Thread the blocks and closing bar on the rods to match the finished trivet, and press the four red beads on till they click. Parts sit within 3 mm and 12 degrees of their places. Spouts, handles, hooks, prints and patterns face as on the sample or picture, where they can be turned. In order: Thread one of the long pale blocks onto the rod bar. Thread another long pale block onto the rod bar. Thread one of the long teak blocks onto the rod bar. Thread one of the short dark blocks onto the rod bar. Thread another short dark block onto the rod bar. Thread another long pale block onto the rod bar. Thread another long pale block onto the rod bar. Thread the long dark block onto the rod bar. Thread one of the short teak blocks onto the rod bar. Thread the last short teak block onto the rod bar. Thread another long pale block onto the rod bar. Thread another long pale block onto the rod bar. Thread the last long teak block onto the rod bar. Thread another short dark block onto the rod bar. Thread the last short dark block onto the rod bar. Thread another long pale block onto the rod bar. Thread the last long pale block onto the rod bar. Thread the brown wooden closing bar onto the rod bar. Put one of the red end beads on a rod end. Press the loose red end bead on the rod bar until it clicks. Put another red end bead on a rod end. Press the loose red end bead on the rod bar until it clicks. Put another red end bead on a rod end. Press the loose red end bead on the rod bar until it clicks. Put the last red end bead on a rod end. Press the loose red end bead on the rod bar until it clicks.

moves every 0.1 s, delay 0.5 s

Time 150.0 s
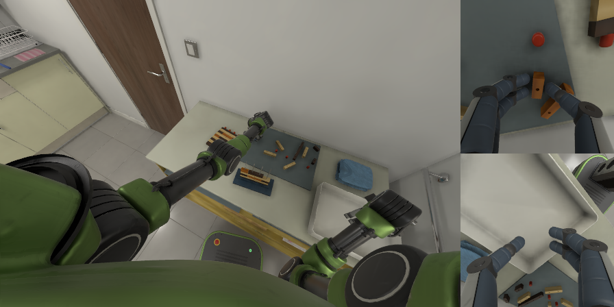C557 R626661285500600500407500463035t500473646i512525647m488525647e556656233 L539692410514598511441500581020t500519646i512482647m488482647e494614321

Lt500495498i500503498
Lt500493498i500504499m500505498
L499493499t500494498i500504499
L498482498499500499500
L499469493499501499500
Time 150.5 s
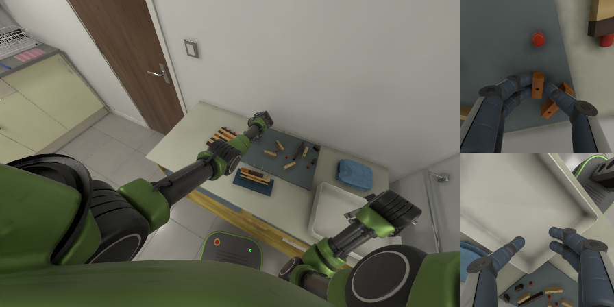C557 R626661285500600500407500463035t500473646i512525647m488525647e556656233 L539692410514598511441500581012t500516646i512486647m488486648e494614321

L499458485499504500500
L501452473500509500500
L502452459500514500500
L503455447500519500500
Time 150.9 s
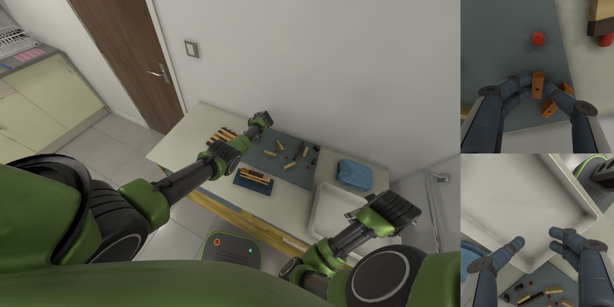C557 R626661284500600500407500463035t500473646i512525647m488525647e556656233 L539690410514598510441500581011t500514646i512486647m488486647e494615320

L503458440499521500500
L504460438499522500500
L504462437499523500500
L505464436499523500500
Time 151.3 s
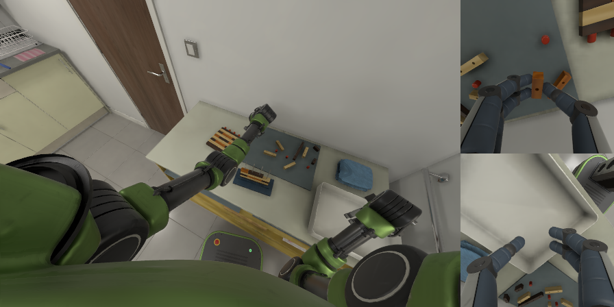C557 R626661284500600500407500463035t500473646i512525647m488525647e556656233 L540675402515598509449500586011t500514646i512486647m488486647e490627312

L505465435499523500500
L504466435499523500500
L504469433500524500500
L503473432500524500500
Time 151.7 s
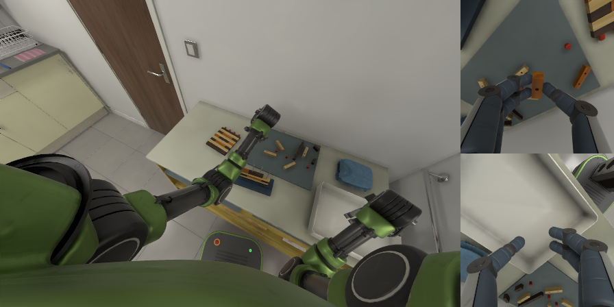C557 R626661285500600500407500463035t500473646i512525647m488525647e556656233 L542660381517598504473500596011t500514646i512486647m488486647e486638300

L503480431499524500500
L502487435499522500500
L501494446499519500500
L500499461499513500500
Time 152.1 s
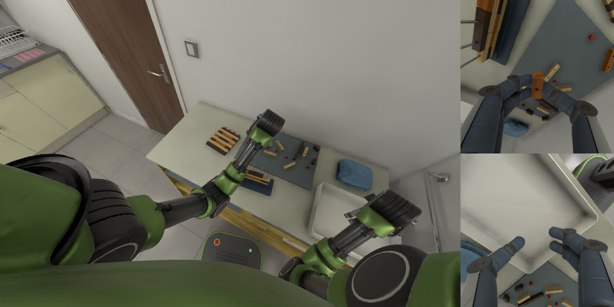C557 R626661285500600500407500463035t500473646i512525647m488525647e556656233 L544648358518598500501500600011t500514646i512486647m488486647e484643290

L499501478499507500500
hold
L499500498500501500500
hold
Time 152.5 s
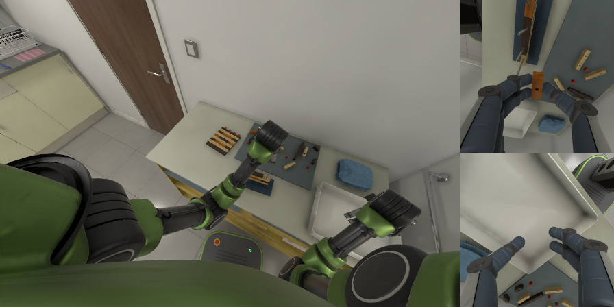C557 R626661285500600500407500463035t500473646i512525647m488525647e557656233 L545643335517598495527500596011t500514646i512486647m488486647e482647282

hold
L499500499i500505498
L499502499499501500500
L499503499499502501500
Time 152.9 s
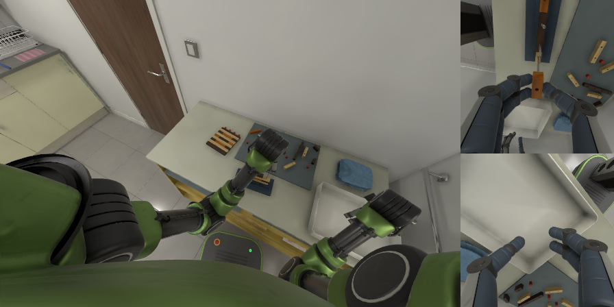C557 R626661285500600500407500463035t500473646i512525647m488525647e557656233 L546643330516598494533500594011t500514646i512486647m488486647e481648280

L500504500499503502500
L500504500
L499504499
L499504499
L499504499
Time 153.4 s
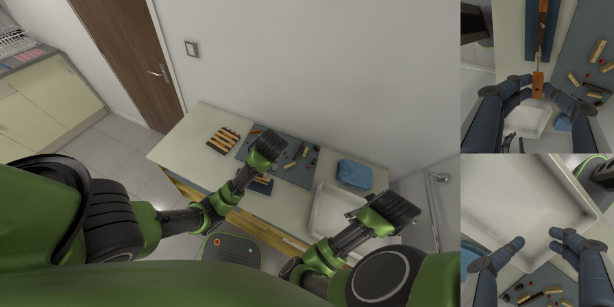C557 R626661285500600500407500463035t500473646i512525647m488525647e557656233 L546644330516598493534501594011t500514646i512486647m488486647e481648280

L499505499
L498505499
L498504499
hold
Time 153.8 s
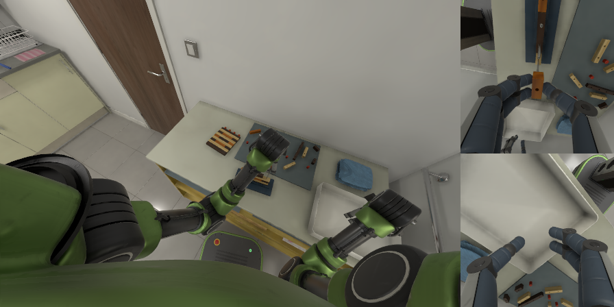C557 R626661285500600500407500463035t500473646i512525647m488525647e556656233 L546646330514599492536502593011t500514646i512486647m488486647e480648279

L499501500
hold
hold
L499499499
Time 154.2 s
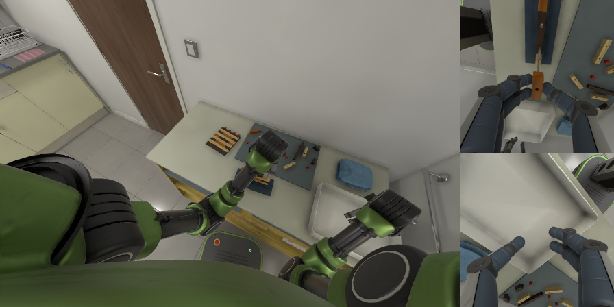C557 R626661285500600500407500463035t500473646i512525647m488525647e557656233 L546647330514599492536502593011t500514646i512486647m488486647e479649279

L499502499
L499510498
L499520498500500499500
L499529498500500498500
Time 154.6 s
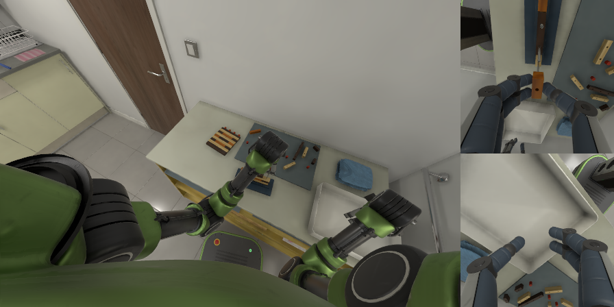C557 R626661285500600500407500463035t500473646i512525647m488525647e557656233 L546648330514599492536502593011t500514646i512486647m488486647e479649279

L499535499499500497500
L498538499499500497500
L498537499499500497500
L499532499
L499524499500500498500
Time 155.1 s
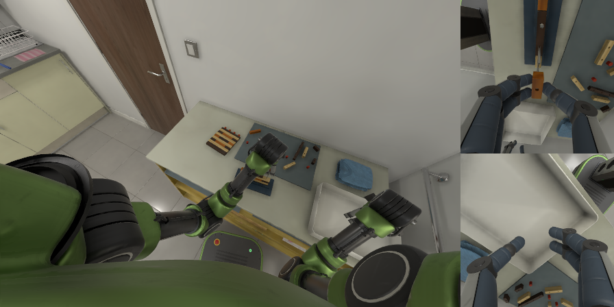C557 R626661285500600500407500463035t500473646i512525647m488525647e556656233 L546653330515599492536502593011t500514646i512486647m488486647e476651276

L499513499
hold
hold
hold
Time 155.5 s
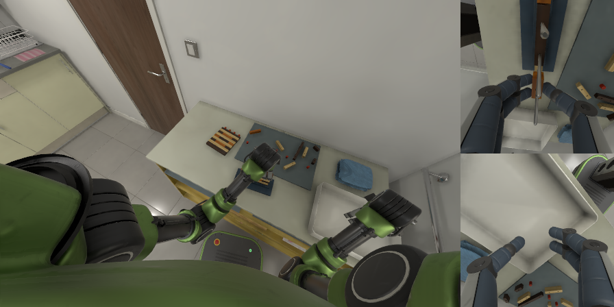C557 R626661285500600500407500463035t500473646i512525647m488525647e557656233 L546664330518598491536502593011t500514646i512486647m488486647e471653273

Lt500497499i500503499m500504499
Lt500499500i500501500m500501500
Lt500501500i500499500m500499500
Lt500502500i500497500m500497500
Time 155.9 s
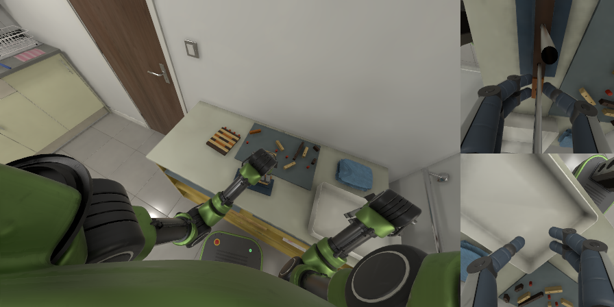C557 R626661285500600500407500463035t500473646i512525647m488525647e557656233 L546671330519598491536502593011t500514646i512486647m488486647e468654270

Lt500503500i500496500m500496500
Lt500505500i500495500m500494500
Lt500510500i500491500m500490500
Lm500492499
Lm500495499
